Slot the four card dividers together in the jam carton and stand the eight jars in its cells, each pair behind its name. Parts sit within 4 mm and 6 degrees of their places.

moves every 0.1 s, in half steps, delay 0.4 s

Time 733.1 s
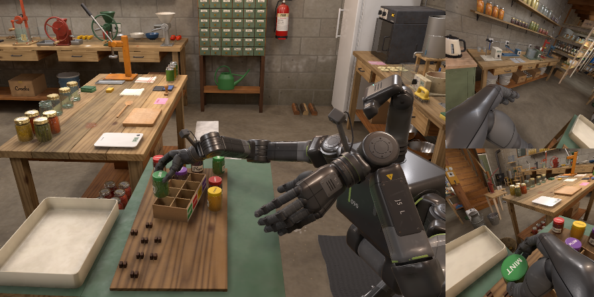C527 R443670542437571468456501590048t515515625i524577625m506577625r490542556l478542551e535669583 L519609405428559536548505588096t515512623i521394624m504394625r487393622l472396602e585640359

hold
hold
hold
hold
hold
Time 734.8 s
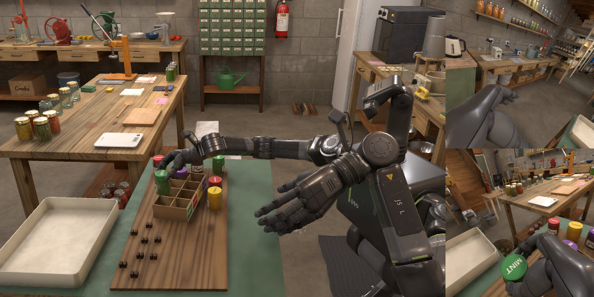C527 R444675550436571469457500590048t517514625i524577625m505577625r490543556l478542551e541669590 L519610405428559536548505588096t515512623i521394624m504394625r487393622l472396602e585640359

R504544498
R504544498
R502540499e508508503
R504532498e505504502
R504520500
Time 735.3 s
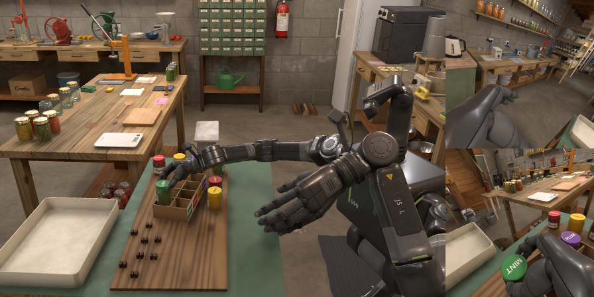C527 R444687550436570469457500590048t516514625i524577625m505577625r490543556l478542551e544672591 L519610405428559536548505588096t515512623i521394624m504394625r487393622l472396602e585640359

R504514498t501516498i499492499m500493499
R502506499t501500500i500499500m500499500
Rt500499500i500501500m500501500
Rt500499500i500502500m500502500
Rt500499500i500503500m500502500
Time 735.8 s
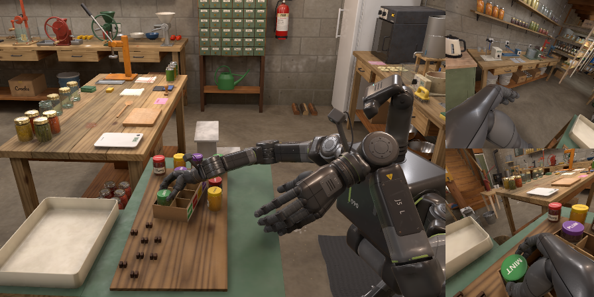C527 R444696550436570469457500590048t516514625i524577625m505577625r490543556l478542551e546674592 L519610405428559536548505588096t515512623i521394624m504394625r487393622l472396602e585640359

Rt500498500i500503500m500503500
Rt500494500i500506500m500507500r500499502l501498502
Rt499496500m501505500r500498506l500499503
Rt499498500i500503500r500499505l501498506
R502486499t499498500i500504500m501504500r500499503l500499504
R502464499i500503500r500500502
R509442505500502500500m500503500r500500502l500500502
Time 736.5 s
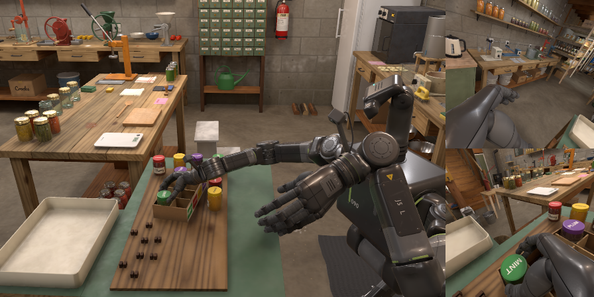C527 R444697550436570469457500590057t516509625i524582625m505582625r490542557l478542551e546675592 L519610405428559536548505588096t515512623i521394624m504394625r487393622l472396602e585640359

R521428517500506500500r500500502
R537438539500508500500r500500502
R556466563501512497500r500500502l500500501
R570488579501514497500r500500502e566436565
R574498583499516498500e575416565
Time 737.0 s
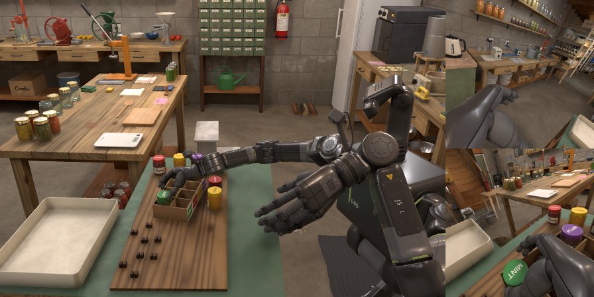C527 R444691551436570470457500590067t515506625i524588625m507588625r490541563l478540557e545673592 L518610405428559536548505588096t515512623i521394624m504394625r487393622l472396602e585640359

R575500585499516498500r500499501l501500501
R573498581500518496500
R572496580500518496500l501499501
R573498581501518497500
R573498581501518497500
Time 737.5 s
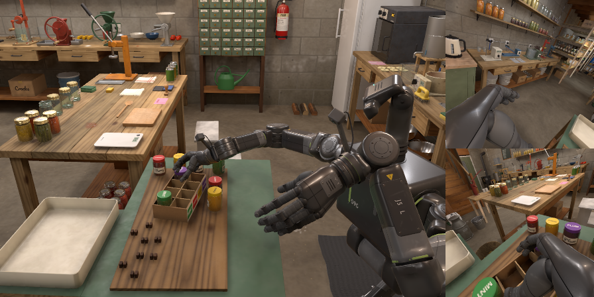C527 R458683567433571477468500595068t515505625i524588625m506588625r490541565l478540559e558659605 L519609405428559536548505588096t515512623i521394624m504394625r487393622l472396602e585640359

R573498581500520496500
R573498581500520496500
R573498581501518497500e565442489
R573498581501516497500e569464494
R571498582500516496500e574484498
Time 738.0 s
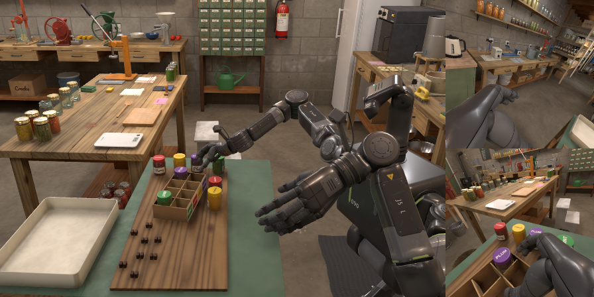C527 R477684589432573488483500599068t515505625i524588625m506588625r490540566l479539560e577628611 L519609405428559536548505588096t515512623i521394624m504394625r487393622l472396602e585640359

R566502580500516496500e568498501
R557510575501514497500e560512502
R536520561501510497500e535516504
R506528539501506497500
R490526517
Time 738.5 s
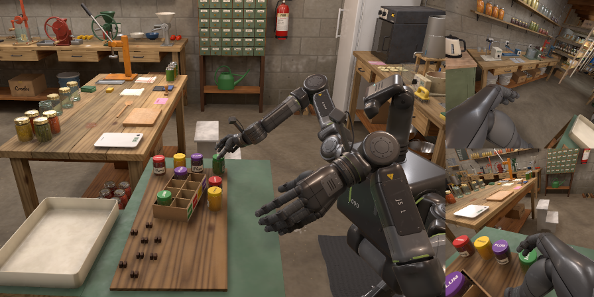C527 R496684612433574499500501600068t515505625i524588625m506588625r490540566l479539560e595615609 L519609405428559536548505588096t515512623i521394624m504394625r487393622l472396602e585640359

R491514504502502499500
hold
hold
hold
hold
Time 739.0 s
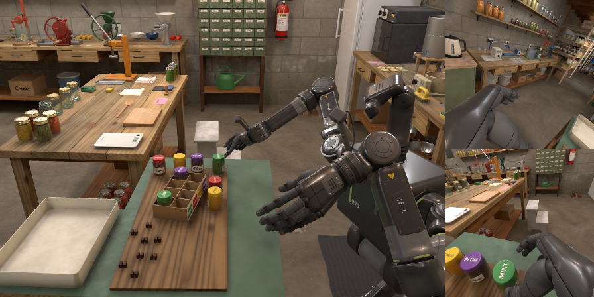C527 R504689626435576504507501600068t515505625i524588625m506588625r490540566l479539560e601618610 L519609405428559536548505588096t515512623i521394624m504394625r487393622l472396602e585640359

hold
R497500497
hold
hold
hold
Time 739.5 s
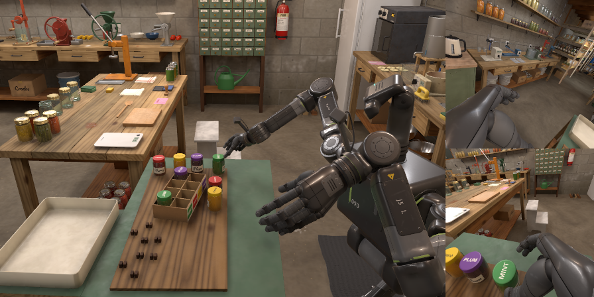C527 R503690626435575505508500600068t515505625i524588625m506588625r490540566l479539560e601618610 L519609405428559536548505588096t515512623i521394624m504394625r487393622l472396602e585640359

R490508498
R479520496
R473526499500498500500
R474524501t500501500i500497500m500497500
R478522499t500506500i500492500m500492500
R483520496t500510500i500488500m500488500
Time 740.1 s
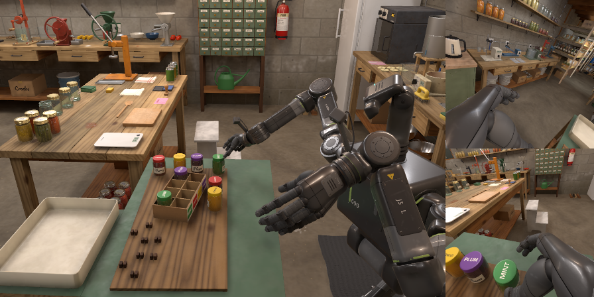C527 R502691626435575505508500600068t515505625i524588625m506588625r490540566l479539560e599619611 L519609405428559536548505588096t515512623i521394624m504394625r487393622l472396602e585640359

R490512498t500510500i500489500m500489500
Rt500509500i499500500m500499500
Rt500505499i499499499m500498499l500500499
Rt501517498i499493499m500493498r500500497l500500498
Rt502526495i499486498m499486496l501500497
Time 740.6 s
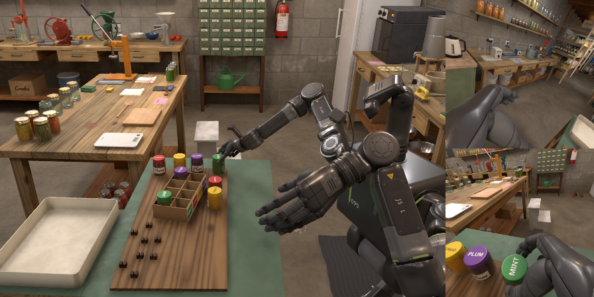C527 R496697626435575505507500600056t515510625i524581625m506581625r490540566l479539560e592625613 L519609405428559536548505588096t515512623i521394624m504394625r487393622l472396602e585640359

R500500500r500500497
R500496500t501530493i499484497m499485496r500500497l501500497
R501478497r500500497
R499456498r500500497l500500498
R496430491500496500500m500485497r500500497l500500498
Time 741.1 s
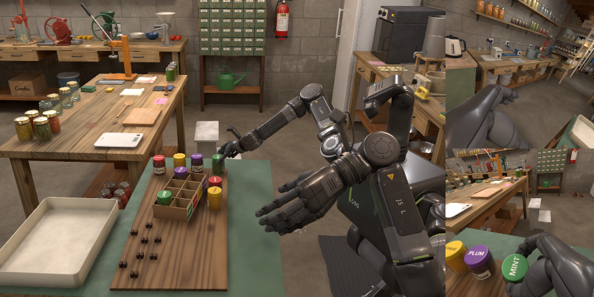C527 R496698626434575505507500600050t515513625i524578625m506578625r490540564l479539558e592625613 L519609405428559536548505588096t515512623i521394624m504394625r487393622l472396602e585640359

R494414481500492500500
R486412463501488502500t503529494r500501498l500501498
R478424444501486502500
R466446428500486500500
R460466415500484500500r499501499l500501499
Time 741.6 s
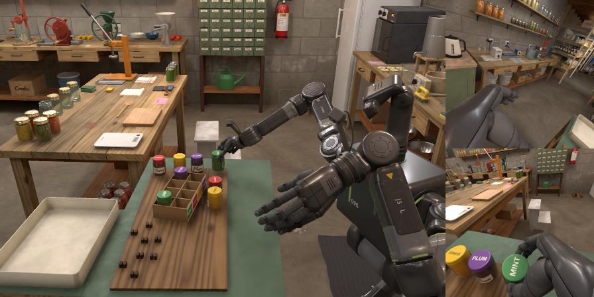C527 R495691626435576504506500600049t514514624i524577625m506578625r491539560l479539554e595623612 L519609405428559536548505588096t515512623i521394624m504394625r487393622l472396602e585640359

R456480406500482500500
R455486404500482500500
R457488403500482500500t504530494r500501499l500501499
R456486401499482503500
R457486403499482503500
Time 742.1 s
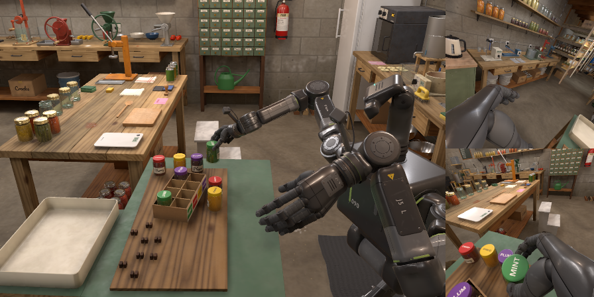C527 R489674610435576496494500600049t514513624i524577625m506577625r490540558l479540552e593622612 L519609405428559536548505588096t515512623i521394624m504394625r487393622l472396602e585640359

R456488401500480500500r500501499
R457488403500482500500
R456488401501482502500
R457486403501484502500
R457488403500484500500
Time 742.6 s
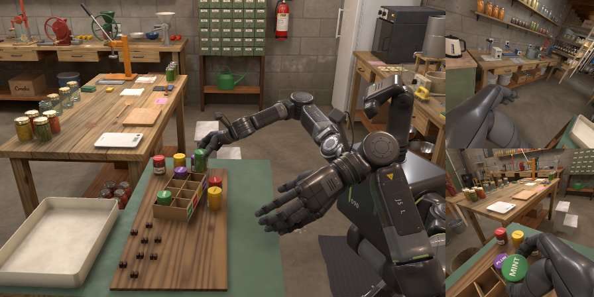C527 R477672585436575485478500598049t515513625i524577625m506577625r490542557l478542551e577635612 L519609405428559536548505588096t515512623i521394624m504394625r487393622l472396602e585640359

R460492408498486501500
R466498417499490503500
R477508438501494502500
R488518462500496500500
R495512485
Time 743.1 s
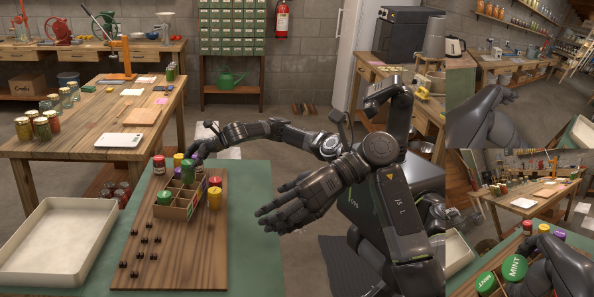C527 R464670557440576475462500592049t515513625i524577625m506577625r490542556l478542551e550660600 L519610405428559536548505588096t515512623i521394624m504394625r487393622l472396602e585640359

R502502495
hold
R504496498501498502500
hold
R502496499500500500500
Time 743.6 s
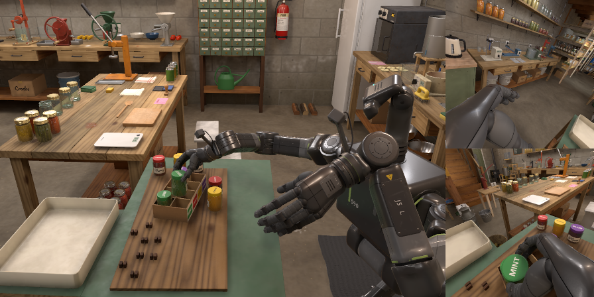C527 R459673545441576472458500591049t515513625i524577625m506577625r490542556l478542551e543665594 L518610405428559536548505588096t515512623i521394624m504394625r487393622l472396602e585640359

hold
R504496500
R507504501
R507514501
R505528502
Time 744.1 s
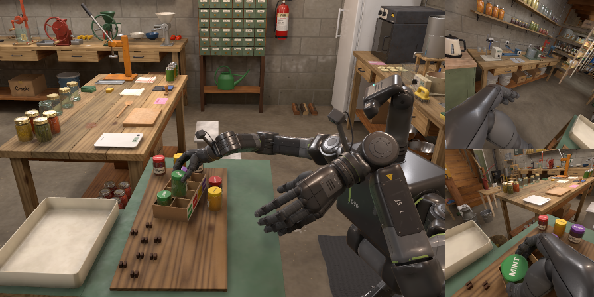C527 R459673545441575472457500590049t515513625i524577625m506577625r490542556l478542551e543665594 L519610405428559536548505588096t515512623i521394624m504394625r487393622l472396602e585640359

R503538501
R502542499
R504542498e509504505
R504544498e509504505
R504544500t502530493i498485498r500501500e508508503
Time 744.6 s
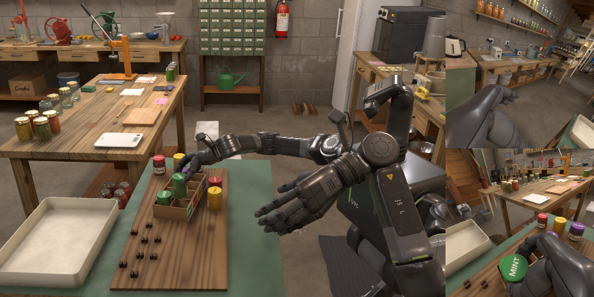C527 R459677546441575472457500590049t515513625i524577625m506577625r490542556l478542551e545666595 L519610405428559536548505588096t515512623i521394624m504394625r487393622l472396602e585640359

R504542498e507510501
R503538501
R502526499
R504520498502500499500t501523496i499489498m500489497
R504508498t500508499i500496499m500496499
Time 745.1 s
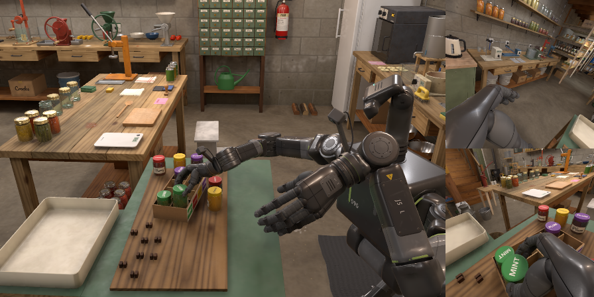C527 R459689546441575472457500590049t515513625i524577625m506577625r490542556l478542551e547668596 L519610405428559536548505588096t515512623i521394624m504394625r487393622l472396602e585640359

R504502498t500499500i500501500m500501500
Rt500499500
Rt500499500i500502500m500502500
Rt500498500i500502500m500502500
R502498499t500495500i500506500m500505500r500499501l500499501
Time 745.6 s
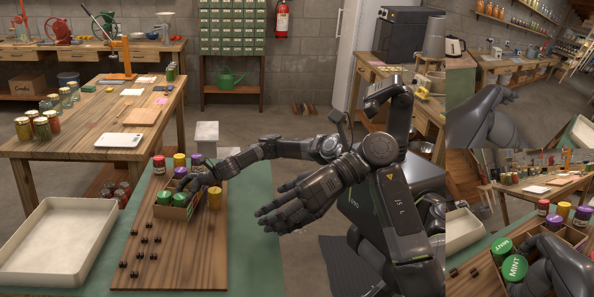C527 R459697546441576472457500590050t514513624i523577626m506577625r490543556l478542551e548670596 L519610405428559536548505588096t515512623i521394624m504394625r487393622l472396602e585640359

Ri500506500m500506500r500500503l501498503
Rt500498500r500499504l501498505
R503496501t500501500m500502500r500497504
R504496500r500498506
Rl500500502
hold
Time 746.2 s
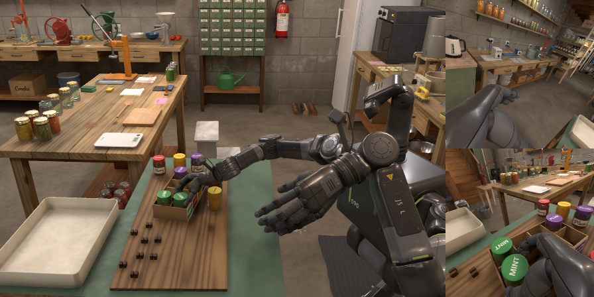C527 R459697546441576472457500590063t514507624i524585626m506584626r490542558l479540553e548670596 L519610405428559536548505588096t515512623i521394624m504394625r487393622l472396602e585640359

Rr500500502l500500502
Rl500500502
R502488499t500497500i500503500m500503500
R502470499l500500501
R506448504500498500500
R511432510500494500500
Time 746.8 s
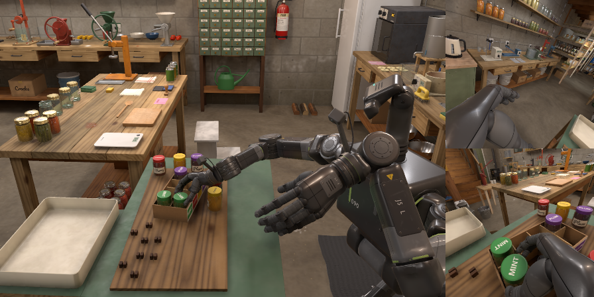C527 R460697546441576472457500590062t515508624i524586626m506585625r490540565l479539558e548670596 L519610405428559536548505588096t515512623i521394624m504394625r487393622l472396602e585640359

R527438527498490501500
R549462551498484501500
R565484568500480500500
R572494573500476500500e622342560
R571498571500476500500e624336533
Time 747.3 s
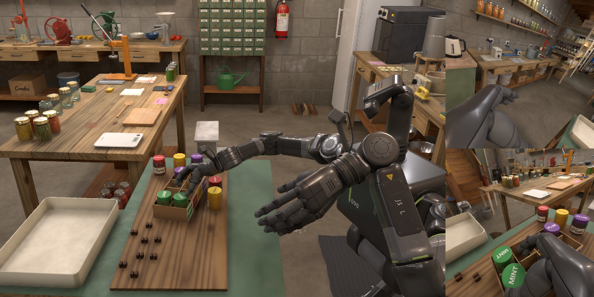C527 R462685549442576470454500589068t514505624i524588626m506588625r490540566l478539559e551664600 L518610405428559536548505588096t515512623i521394624m504394625r487393622l472396602e585640359

R570498574500476500500
R571498572500476500500
R572498575500476500500
R567504569500478500500
R560510561499482498500
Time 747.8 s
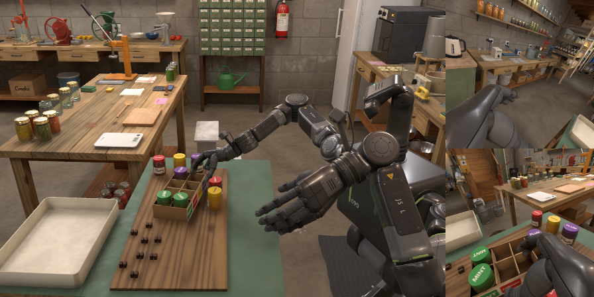C527 R478684565448575460439500579068t514505624i524588626m506588625r490540566l478539559e575634612 L519609405428559536548505588096t515512623i521394624m504394625r487393622l472396602e585640359

R542520541499486498500
R515528515500490500500
R498526496
R495514493
hold
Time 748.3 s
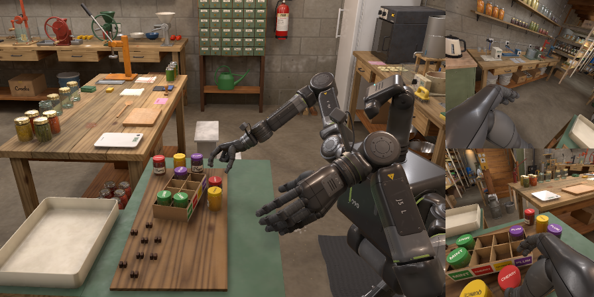C527 R495685583457576451425500566068t514505624i524588626m506588625r490540566l478539559e599613608 L519609405428559536548505588096t515512623i521394624m504394625r487393622l472396602e585640359

R500498496
hold
R497502493
R489514485
R483522477
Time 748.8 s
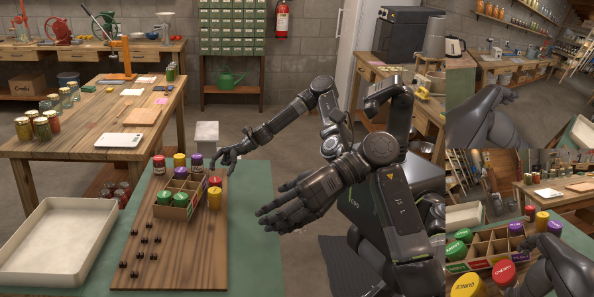C527 R496690583458575449423500564068t514505624i524588626m506588625r490540566l478539559e601616609 L519609405428559536548505588096t515512623i521394624m504394625r487393622l472396602e585640359

R482526475
R484524479t501505500i500495500m500494500
R486522482t501511500i500490500m500489500
R489516485t500512500i500489500m500488500
R496508491t500501500i500500499m500499500
